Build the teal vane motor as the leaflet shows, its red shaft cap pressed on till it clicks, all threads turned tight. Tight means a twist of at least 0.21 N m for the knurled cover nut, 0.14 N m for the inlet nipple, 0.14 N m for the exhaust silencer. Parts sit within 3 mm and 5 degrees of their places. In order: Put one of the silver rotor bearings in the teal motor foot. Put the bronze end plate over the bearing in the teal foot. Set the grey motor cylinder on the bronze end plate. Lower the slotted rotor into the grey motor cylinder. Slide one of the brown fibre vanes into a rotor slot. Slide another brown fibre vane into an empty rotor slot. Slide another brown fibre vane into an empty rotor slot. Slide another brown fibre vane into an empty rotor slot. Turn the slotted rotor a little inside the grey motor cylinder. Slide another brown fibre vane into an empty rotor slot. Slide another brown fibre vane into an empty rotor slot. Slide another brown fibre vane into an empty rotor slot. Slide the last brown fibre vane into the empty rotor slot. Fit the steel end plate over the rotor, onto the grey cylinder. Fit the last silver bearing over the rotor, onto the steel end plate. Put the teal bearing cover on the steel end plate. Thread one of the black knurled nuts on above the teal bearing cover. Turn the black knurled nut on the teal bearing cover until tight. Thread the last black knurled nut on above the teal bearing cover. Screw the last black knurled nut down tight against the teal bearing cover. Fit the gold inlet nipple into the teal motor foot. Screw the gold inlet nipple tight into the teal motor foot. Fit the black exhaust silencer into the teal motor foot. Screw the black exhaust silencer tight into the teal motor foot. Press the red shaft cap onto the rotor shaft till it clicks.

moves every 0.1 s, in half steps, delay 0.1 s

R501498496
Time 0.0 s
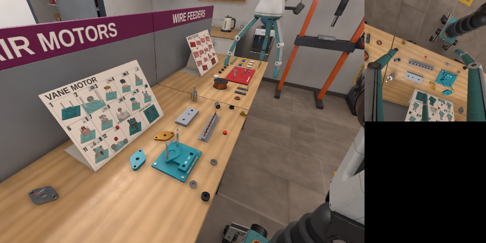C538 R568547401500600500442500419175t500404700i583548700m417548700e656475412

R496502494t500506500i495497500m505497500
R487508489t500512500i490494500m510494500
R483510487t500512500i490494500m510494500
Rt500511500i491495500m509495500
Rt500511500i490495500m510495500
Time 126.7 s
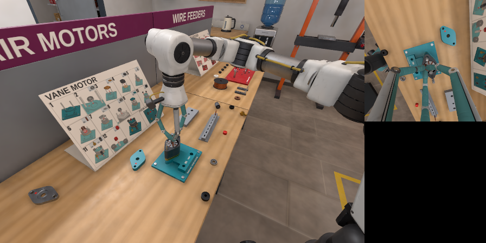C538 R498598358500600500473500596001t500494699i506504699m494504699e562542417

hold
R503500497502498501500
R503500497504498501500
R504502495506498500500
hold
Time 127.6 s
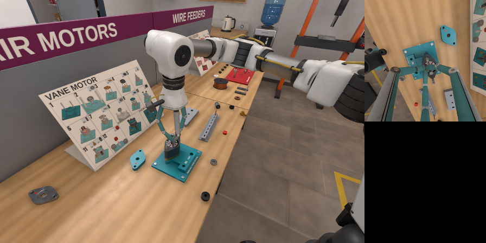C538 R498599358500600503472497596001t500494699i506504699m494504699e561542417

hold
hold
hold
hold
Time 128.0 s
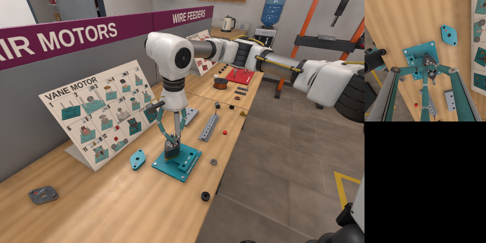C538 R498601358500600503472497596001t500494699i506504699m494504699e561542417

R501506498
R501512498
R503520499
R502522501
R503522499
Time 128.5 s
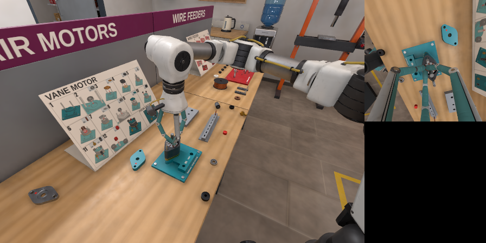C538 R498603358500600503472497596001t500494699i506504699m494504699e561543417

R501520498
R501514496
Rt500502500i495497498m506498498
R503502499t500501500i498499499m502499499
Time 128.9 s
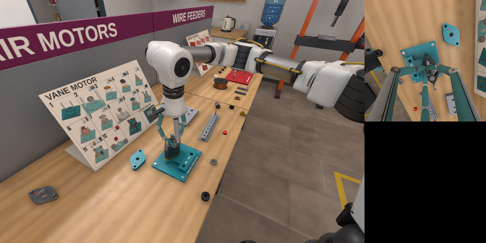C538 R498606358500600503472497596001t500494699i506504699m494504699e562544417

Rt500499500i500501500m499500500
Ri501501500m499501500
Rt500498500i502501500m499501500
Rt500497500i502501500m498501500
